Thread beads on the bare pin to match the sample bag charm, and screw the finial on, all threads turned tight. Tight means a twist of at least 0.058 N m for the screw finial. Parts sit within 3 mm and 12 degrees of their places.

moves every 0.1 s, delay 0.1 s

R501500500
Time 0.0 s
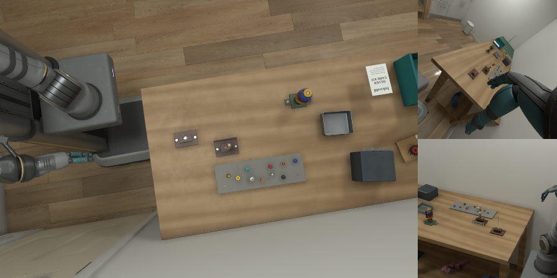C583 R404682258500600500598500518081t513490603i518589604m503590605e358644325

B500501498
B501504493
B501508487
B502511480
B502515473
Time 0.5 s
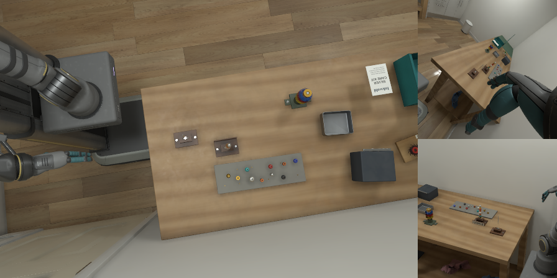C583 R403682259500600500599500515081t513490603i518589604m503590605e358644327

B503519466
B504522460
B504525455
B505529449
B506532443
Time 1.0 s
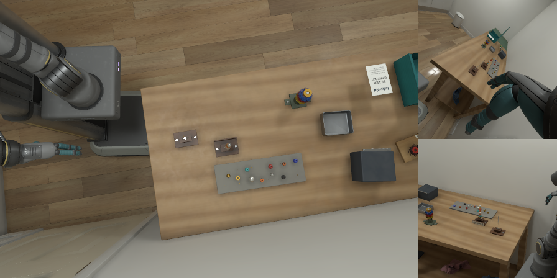C583 R395682266500600500600500501081t513490603i518589604m503590605e360644338

B507534438
B507537434
B507539430
B508541426
B509543423
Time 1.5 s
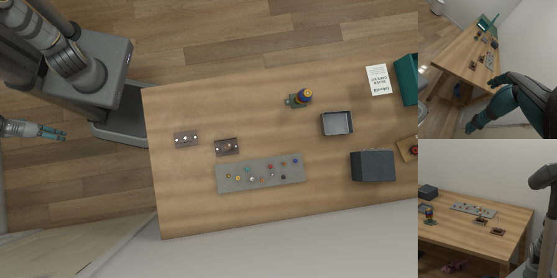C583 R383682280500600500597500476081t513490603i518589604m503590605e367644358

B509544421
B509545419
B510546417
B510547415
B510547415
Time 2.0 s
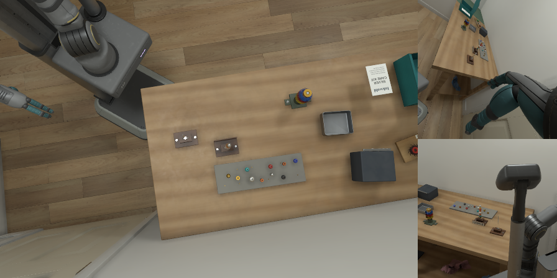C583 R375682300500600500585500448081t513490603i518589604m503590605e382644379

B510547415
B510547416
B510546417
B509545419
B509544421
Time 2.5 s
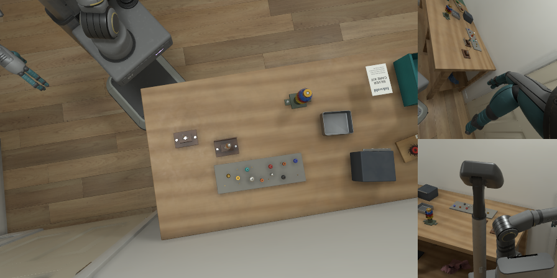C583 R373682323500600500565500424081t513490603i518589604m503590605e405644396

B509542424
B508540427
B507538431
B507536435
B506534440
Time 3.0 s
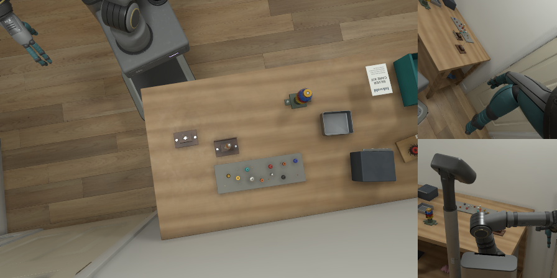C583 R377682343500600500541500409081t513490603i518589604m503590605e428644404

B506531445
B505528450
B504525456
B503521462
B503517468
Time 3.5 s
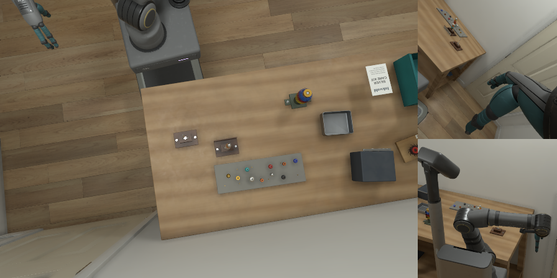C583 R383682355500600500523500403081t513490603i518589604m503590605e446644406

B503514475
B502511482
B501507488
hold
B500504499
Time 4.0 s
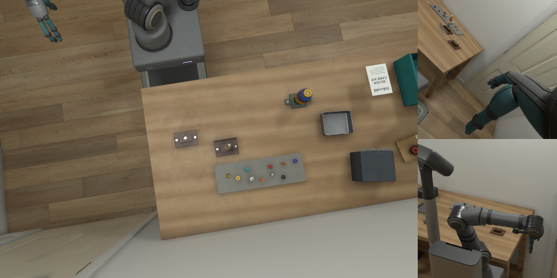C583 R386682360500600500516500401081t513490603i518589604m503590605e454644405

B501511500
B501521500
B502530500
B503538500
B504546500
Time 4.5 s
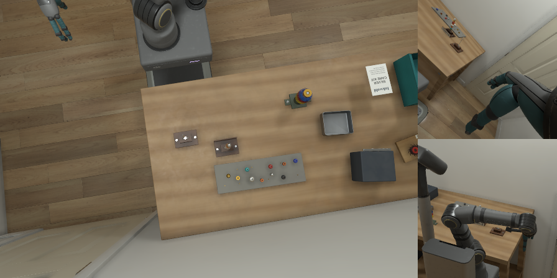C583 R396682361500600500516500401081t513490603i518589604m503590605e462644406

B504553500
B504558500
B504562500
B505566500
B505569500
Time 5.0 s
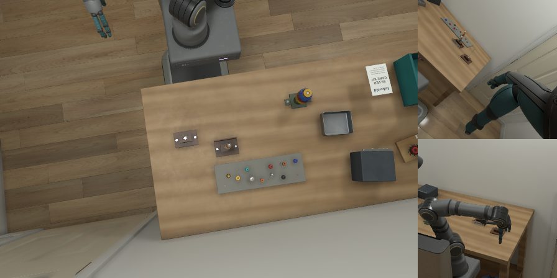C583 R427682363500600500516500401081t513490603i518589604m503590605e491644408

B505570500
B505570500
B505568500
B505566500
B505562500
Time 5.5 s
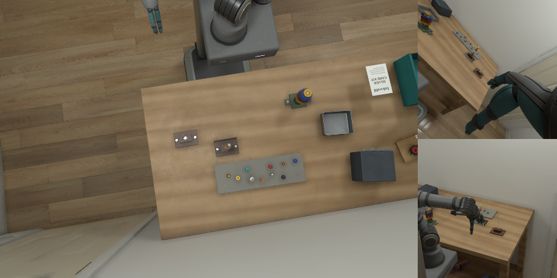C583 R465682367500600500516500401081t513490603i518589604m503590605e528644412

B504557500
B504551500
B503545500
B503538500
B502529500
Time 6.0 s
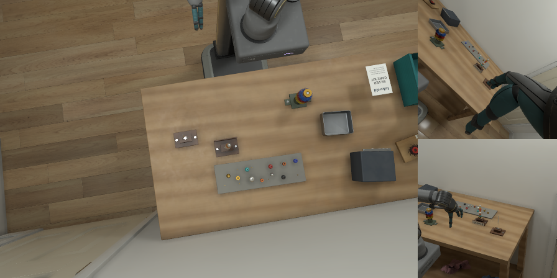C583 R493682369500600500516500401081t513490603i518589604m503590605e558644414

B501520500
B501511500
hold
hold
hold
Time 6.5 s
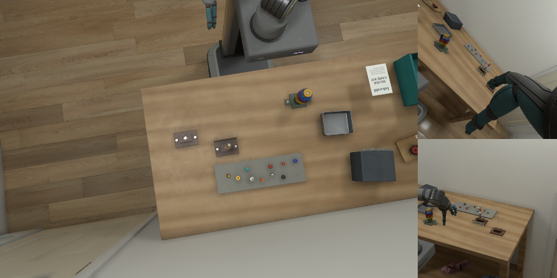C583 R500682370500600500516500401081t513490603i518589604m503590605e568644415

hold
hold
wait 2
Ri499500500m500496500
Ri498500500m500476497
Ri496500500m501455480
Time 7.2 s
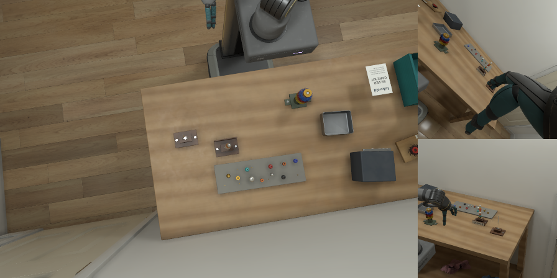C583 R500682370500600500516500401081t513490603i517589604m503587605e568644415

Ri496500500m501454466
Rm501471462
hold
hold
Rm501499496
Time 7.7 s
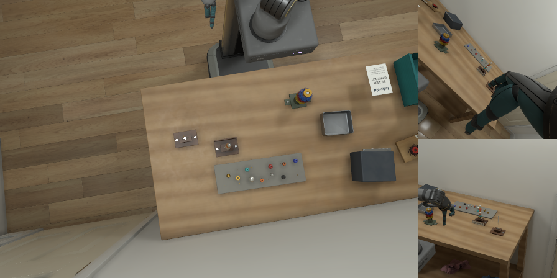C583 R500682370500600500516500401060t513490603i513588604m505537565e568644415

R500499499t500502501i500498501
R500490498500502499500t500507501i500493499m500500499
R500479497499505498500t500510498i499488494
R501465490498508497500t500512494i500488490
R503455482498511497500i500489488
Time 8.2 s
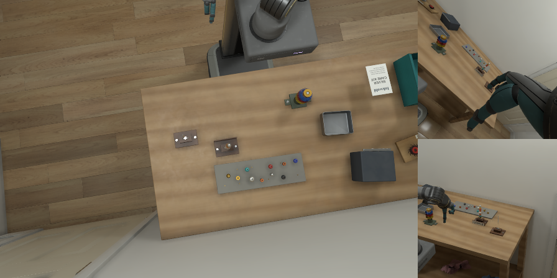C583 R500678369501600499512499401048t512496603i513577602m505537563e568644415

R506454468498513496500i501490491
R508461455498514495500t497499492i501490495
R511476444497515495500i501491499
R512490439497515495500t499499487i500495500
R513503437496515495500t499505492i500495500
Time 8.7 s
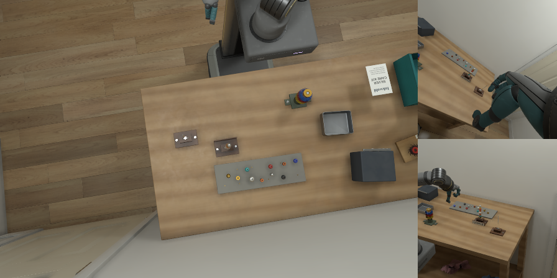C583 R503661352507600495491496400030t513507597i514561592m505537563e566643411

R513511436496515495500t500510495
R512518437496515495500t501511497
R512523439497514495500t501507499
R512528441497514496500t500503499i500499500
R512530442497515496500t500501500
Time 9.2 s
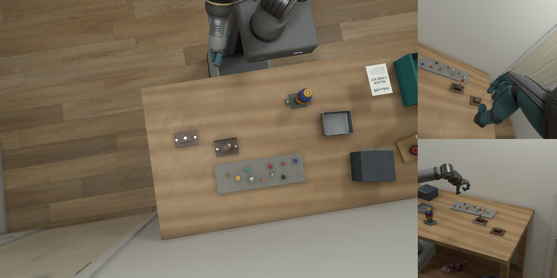C583 R509667324513598488469493405017t514518591i514558591m505537563e565642407

R512533444496515496500t500503500
R512535445496515495500t501500500i500498500
R512538447497515496500t501504499i501495498m500500498
R512539447497515496500t501500500i500499500m500500499
R512541449497515496500t500502500i500501500m500500501
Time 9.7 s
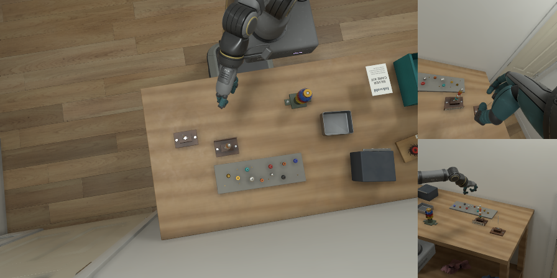C583 R515682299517597480447492416013t514521590i515555591m505537562e562640399

R511543450496514496500m500500501
R511545452497514495500
R511546453497514495500
R512547454497515496500
R512548455496515496500
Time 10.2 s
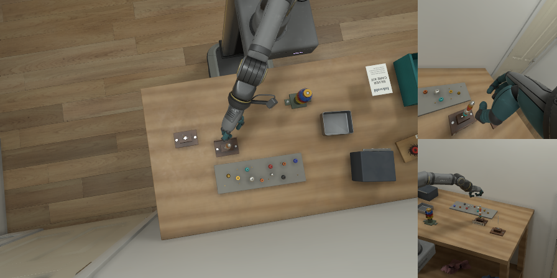C583 R520701277519594473429494430012t514522590i514557591m505537562e554641384

R512549457496515496500
R511551459497514496500
R511553461497514496500
R511554464497515496500
R510553467497514496500e515531454
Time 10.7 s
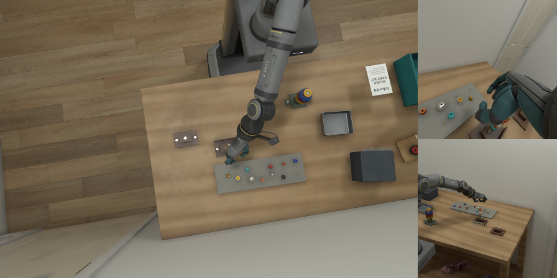C583 R525723258519591464414497448012t514522590i514557591m505537562e552648363

R509550471497513497500e515532459
R506540478498510498500
R505528486498507498500
R502515493499504499500
hold
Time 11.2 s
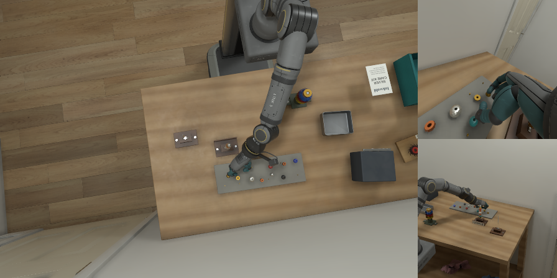C583 R529742248517589458407500463012t514522590i514557591m505537562e558661346

R500502499
hold
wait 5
R495503496
R491507492
R492512490
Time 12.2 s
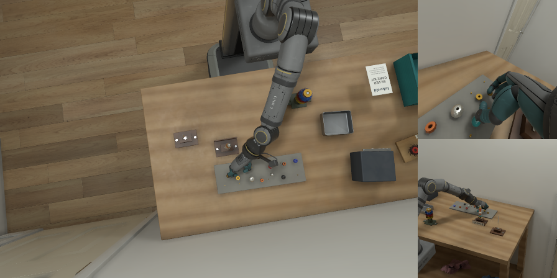C583 R529743247516589458407500464012t514522590i514557591m505537562e558663345

R496516490
R500516491
R501514492
R501509495
hold
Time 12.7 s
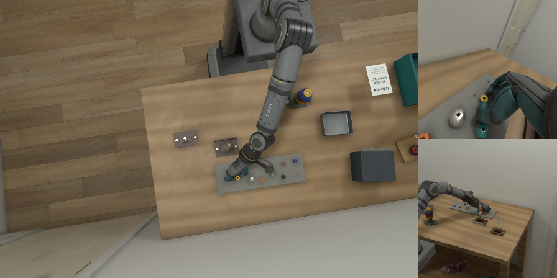C583 R527749243516589458407500464012t514522590i514557591m505537562e557669340

hold
hold
Rt500503500i500498500
Rt500505500i500496500
Ri500496500
Ri500495500
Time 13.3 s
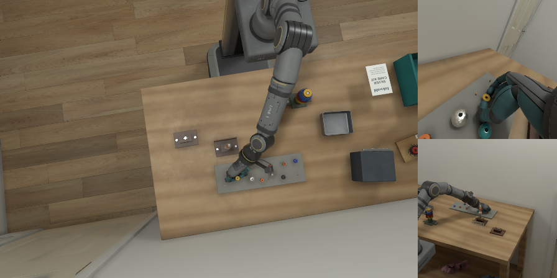C583 R527750242516589458407499464008t514525590i515555591m505537562e557669339

Ri500495500
Rt500499500i500499500
Rt500499499i500499499m500500499
Rt501502498i501497498m500500497
hold
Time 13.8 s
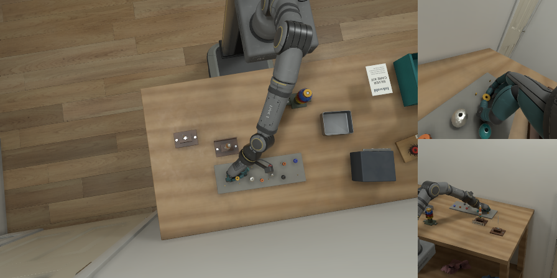C583 R527750242516589458407499464007t514525590i515552591m505537562e557669339

Rt501504499i501496499m500500497
Rt500504499m500500497
hold
Rt500504499i500496499m500500497
Ri500496498
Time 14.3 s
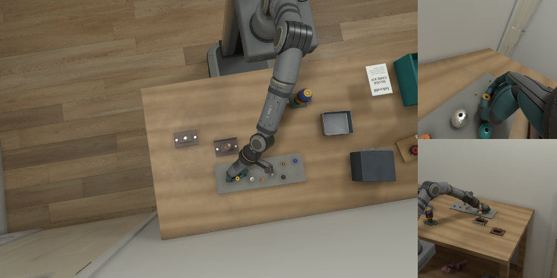C583 R527750242516589458407499464005t514526590i516551591m505537558e557669339

Rm500500497
hold
R500495500
R499488500500499500500t501505499i501496499m500501498
R498478500500497500500t501503499i501497499
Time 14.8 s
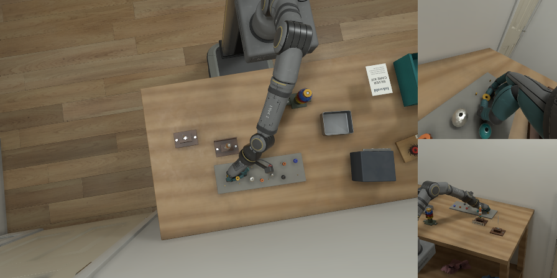C583 R527749242516589458407500464005t514526590i515550591m505537554e557669340

R496469502500495500500t500502500i500498500m501500500
R490460507500492500500t500502499m500500502
R483453513500489500500m500499503
R474452519499488500500
R468455524499488500500
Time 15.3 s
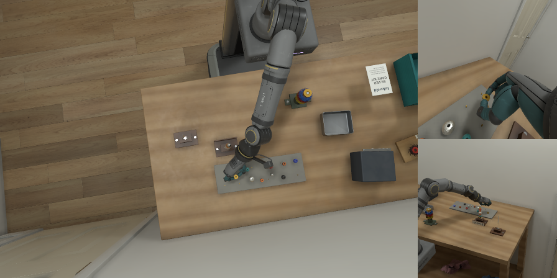C583 R523733245520589460411499454005t515526590i515551592m505537555e551661346

R463461527500488501500
R460466530500487501500
R457473532500487500500
R455477533500487500500
R454482535500487500500i501496498m500500501
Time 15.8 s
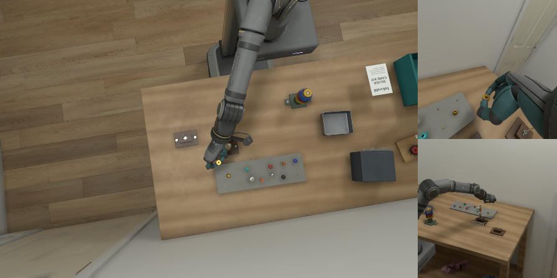C583 R506718258527589464422499438005t515526590i515551592m505537556e536653363

R453485535500487501500i501497498e459508537
R451490536499487501500e459513536
R451493536499487500500e461518534
R454500535499488500500e465521529
R459506531500489500500
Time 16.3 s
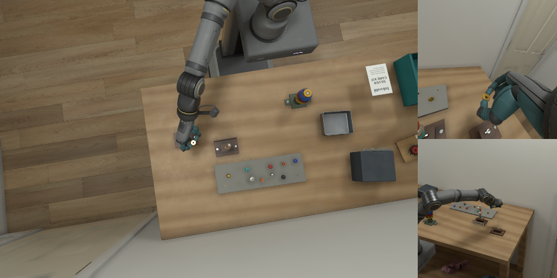C583 R485712274533589469435497424005t515526590i515551592m505537557e519656379

R470512523500491500500
R481513513500494500500
R492511506
hold
R500502500
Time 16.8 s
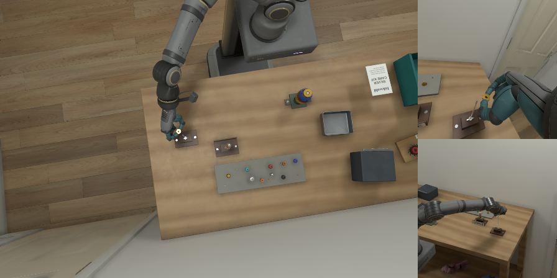C583 R475717282536589472444497417005t515526590i515551592m505537557e509664385

hold
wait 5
R503501497
R506502495
R508503493
R507504494
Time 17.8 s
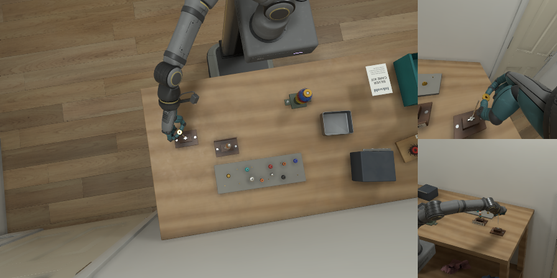C583 R476718281536589472444497417005t515526590i515551592m505537557e509664385

R505504495
R503505497
R502505498
R501505499
R501506500
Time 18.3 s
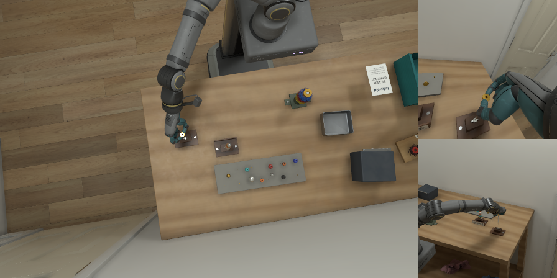C583 R478720280536589472444497418005t515526590i515551592m505537557e509664384

R500507500
R500512500
R500519500
R501528499
R501535499
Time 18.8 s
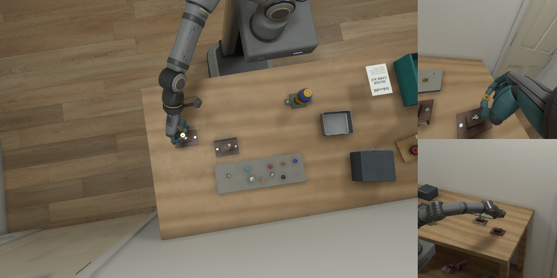C583 R478726280536589472444497417005t515526590i515551592m505537557e508666384

R501539499
R500539500
R500532500
R500524500t501502500i500498499
R500513500t500501500i500499500
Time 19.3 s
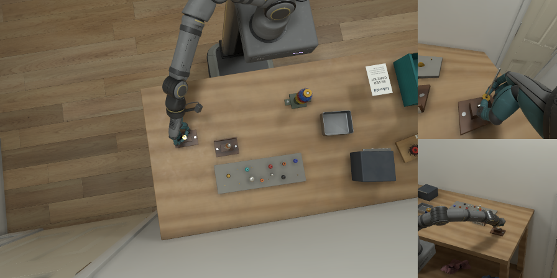C583 R477742280536589472444497417005t515526590i515551592m505537557e504672382

Rt500499500i500501500
Rt500499500
Rt500498500i500502500
Rt500497501i500503500
Rt500496500i500504500
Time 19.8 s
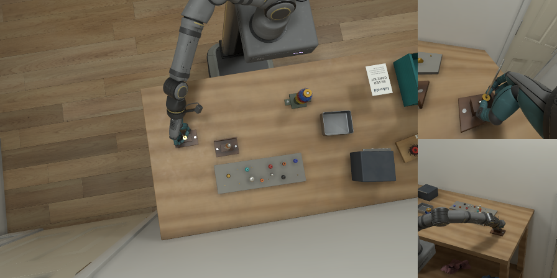C583 R477744280536589472444497417008t515524591i515552592m505537557e503674382

Rt499498500i499504500m500500502
R501500499m500500504
Rm500500504
Rm500500503
Rm500500502
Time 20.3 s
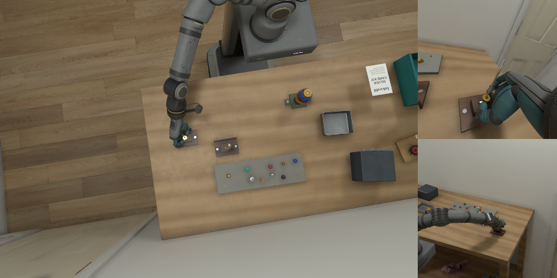C583 R478744280536589472444497417013t514522591i514557592m505536561e503674382

hold
Rt501500500
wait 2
R500489500
R500477500
R500460499
R501449499t500499500i500501500
R501447499e511482506
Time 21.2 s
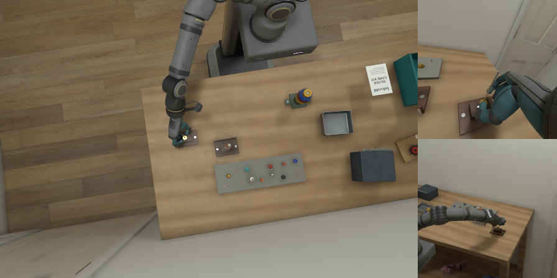C583 R477737280536589472443497418013t515522591i514557592m505536562e505670382

R502452499
R510464495500501500500
R522473490500502500500
R538482482501503499500
R550487477501504499500
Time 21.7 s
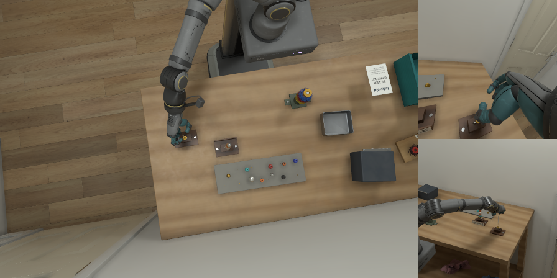C583 R481718278536589472443497418014t514521591i514558592m505536562e511662383

R557492473501505499500
R559496472500505500500
R559499472500505500500
R560501473501505500500
R560505473501505500500
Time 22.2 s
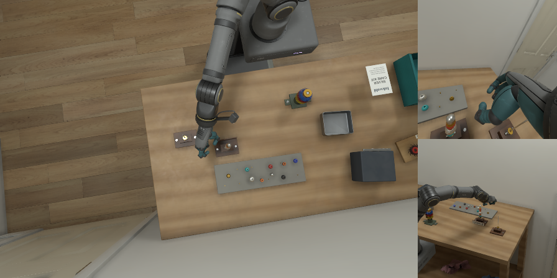C583 R505714267534589470437499422014t514521591i514558592m505536562e525653375

R558509473500505500500
R550515477500505500500
R539521482500504500500
R524531489
R511541495
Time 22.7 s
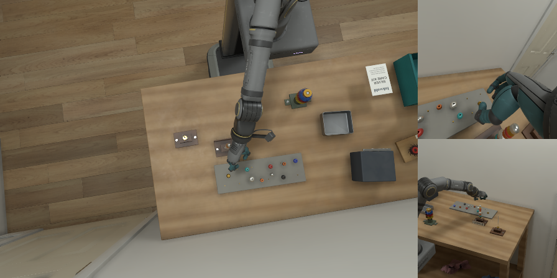C583 R528719256532589469431499427014t515521591i514558592m505536562e540650364

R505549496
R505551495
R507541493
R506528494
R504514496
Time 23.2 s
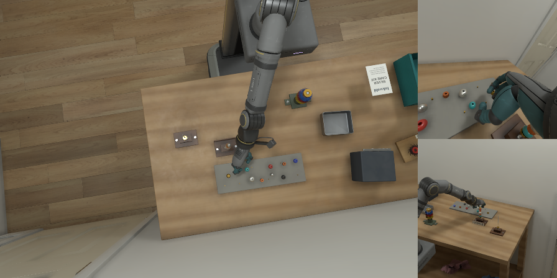C583 R533739253532589469431500428014t515521591i514558592m505536562e545656354

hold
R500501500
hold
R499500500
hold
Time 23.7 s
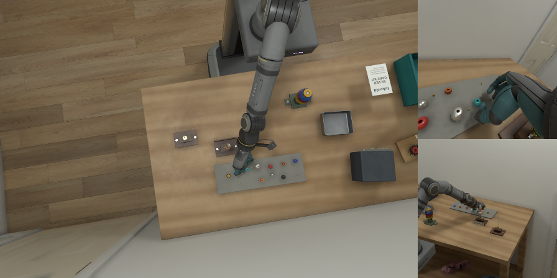C583 R534743252532589468431499428014t515521591i514558592m505536562e547658351

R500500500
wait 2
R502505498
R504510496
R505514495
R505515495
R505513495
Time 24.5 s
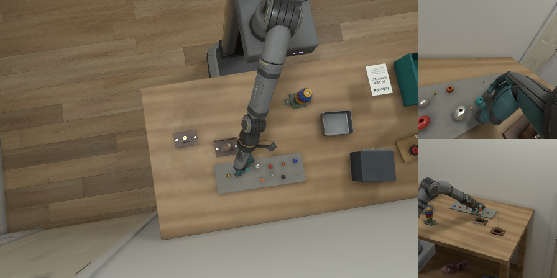C583 R535746251532589468431499428014t515521591i514558592m505536562e548659349

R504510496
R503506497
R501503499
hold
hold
